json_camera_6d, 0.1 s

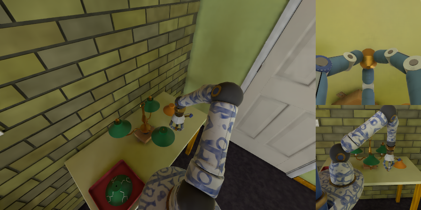R 136 165 902, 0 72 70, -34 65 -68, 18, tips 0 -17 146, 15 8 145, -16 8 145. Base. Camera 813, 0 -72 -70
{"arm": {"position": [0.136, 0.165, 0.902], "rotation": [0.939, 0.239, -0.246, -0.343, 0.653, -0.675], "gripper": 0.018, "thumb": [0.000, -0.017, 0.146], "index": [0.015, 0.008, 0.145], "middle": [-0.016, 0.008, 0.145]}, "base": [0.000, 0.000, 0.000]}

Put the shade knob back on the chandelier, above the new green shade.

{"arm": {"position": [0.135, 0.128, 0.865], "rotation": [0.963, 0.187, -0.192, -0.268, 0.670, -0.693], "gripper": 0.003, "thumb": [0.000, -0.004, 0.139], "index": [-0.001, 0.000, 0.136], "middle": [0.002, -0.001, 0.135]}, "base": [0.000, 0.000, 0.000]}
